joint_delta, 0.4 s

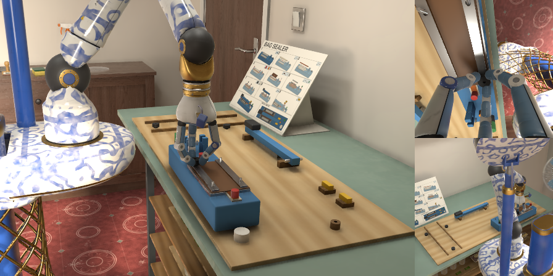R joints 0 30 -61 119 34 51 141, 310 -295 99, 0 0 -100, -76 65 0, 17, tips 0 -16 146, 16 2 145, -12 13 146. Torso joints 526. Base. Camera 13 -1195 470, 32 89 -32, 94 -33 2

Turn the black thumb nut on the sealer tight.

R498500498500498501503487t500499500i501500500m500501500 B500500500
